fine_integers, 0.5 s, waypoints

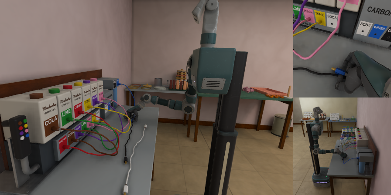R 501 -218 823, 3 46 -89, 100 -6 0, 17, tips 18 24 107, 17 69 108, 6 44 74, -10 41 66, -21 39 59. Base. Camera 266 897 1290, 10 -97 -23, -99 -11 3
50084,-21817,82268,-20221,-19022,-4924,1698,1752,2443,10690,1696,6907,10783,645,4373,7430,-1014,4052,6625,-2142,3896,5950,0,0,0

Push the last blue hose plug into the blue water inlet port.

50259,-21885,82011,-20081,-19125,-4825,1695,1748,2455,10688,1694,6909,10778,646,4376,7442,-1017,4056,6644,-2110,3898,5949,8,-12,-1
